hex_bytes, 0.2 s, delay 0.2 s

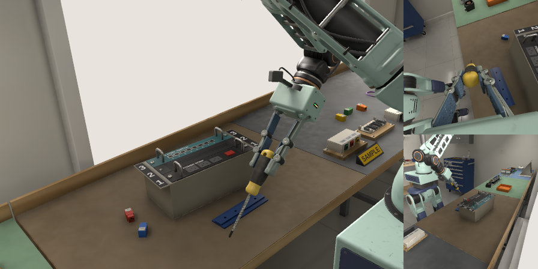R 107 459 786, -52 72 -45, -64 2 77, 31. Base. Camera 639, -3 44 90, 100 6 0

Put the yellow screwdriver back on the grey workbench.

7257F9882800800800FFF800800800
